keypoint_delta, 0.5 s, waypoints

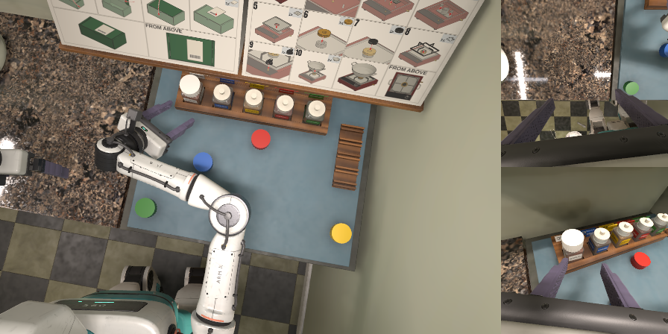R -191 1008 298, 46 69 56, 78 0 -63, 69. L -500 880 120, 0 100 0, 100 0 -2, 128. Base. Camera 1158, 1 99 15, 100 -1 0

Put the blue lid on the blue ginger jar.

R540574354490502500495501507 L500500500500500500500500500 B500500500
